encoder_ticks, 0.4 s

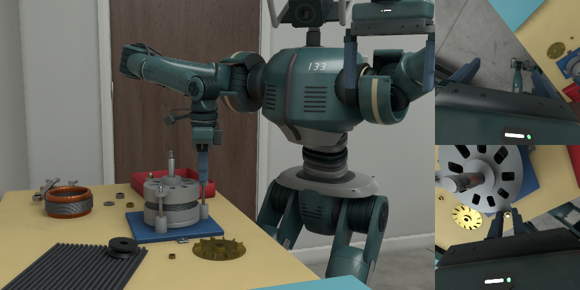R joints 104 37 -106 123 -85 78 137, 355 -110 119, 1 0 -100, -80 -60 0, 20. L joints 141 52 -122 83 -62 104 -154, 455 352 356, 0 0 -100, 0 -100 0, 110. Torso joints 356. Base. Camera 1206 612 381, -77 -61 -17, -62 78 1
3233,2466,841,3447,1083,2933,3606,20,3652,2638,659,2992,1342,3230,295,110,356,0,0,2048

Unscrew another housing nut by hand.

3232,2467,843,3447,1082,2934,3568,0,3652,2638,658,2992,1342,3230,295,110,356,0,0,2048
